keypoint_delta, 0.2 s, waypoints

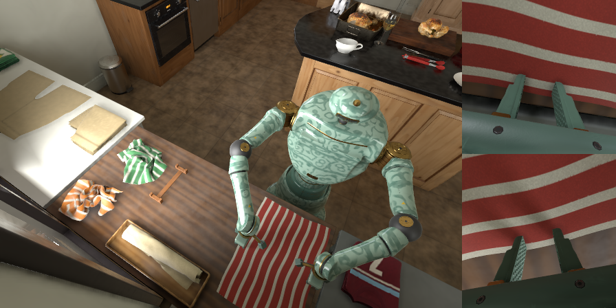R 80 1101 314, 0 100 -1, -52 -1 -85, 37. L 354 1106 167, 1 100 0, 53 0 85, 37. Base. Camera 1920, 1 81 58, 100 -2 0

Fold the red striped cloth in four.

R500506501499501498500499498 L501505501496500495501499502 B500500500
